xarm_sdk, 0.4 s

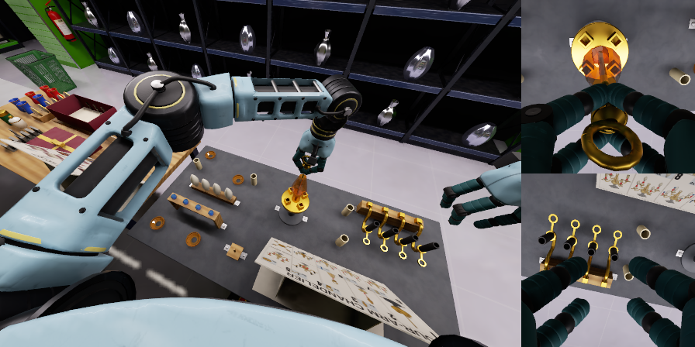R 340 -375 400, 0 0 -100, 0 100 0, 30, tips 19 -23 131, 19 23 131, -19 23 131, -19 -23 131. L 482 -75 326, 4 7 -100, 24 97 8, 0, tips 20 5 129, 19 -6 130, -19 -5 130, -19 6 131. Base. Head 9 53. Camera 128 8 732, 60 10 -80, 15 -99 0
right.set_servo_cartesian([340.0, -374.5, 400.4, 179.8, -0.1, 180.0])
right.set_gripper_position(225)
right.move_thumb(18.6, -22.7, 131.3)
right.move_index(18.6, 23.0, 130.7)
right.move_middle(-18.6, 23.0, 130.7)
right.move_ring(-18.6, -23.1, 130.7)
left.set_servo_cartesian([482.0, -74.9, 325.8, 175.5, 1.1, 165.8])
left.set_gripper_position(0)
left.move_thumb(19.5, 5.2, 129.4)
left.move_index(18.6, -5.6, 130.2)
left.move_middle(-18.6, -5.2, 130.2)
left.move_ring(-18.6, 5.8, 130.7)
base.move(0.0, 0.0, 0.0)
head.move(8.8, 52.6)

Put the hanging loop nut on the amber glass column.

right.set_servo_cartesian([339.8, -374.1, 400.7, 179.9, 0.0, 180.0])
right.set_gripper_position(224)
right.move_thumb(18.6, -22.8, 131.3)
right.move_index(18.6, 23.0, 130.6)
right.move_middle(-18.6, 23.0, 130.6)
right.move_ring(-18.6, -23.0, 130.6)
left.set_servo_cartesian([476.2, -73.2, 300.2, 175.6, 0.6, 165.9])
left.move_thumb(18.9, -7.9, 122.7)
left.move_index(18.6, 15.9, 117.8)
left.move_middle(-18.6, 16.6, 117.0)
left.move_ring(-18.6, -17.1, 117.3)
base.move(0.1, -0.1, 0.0)
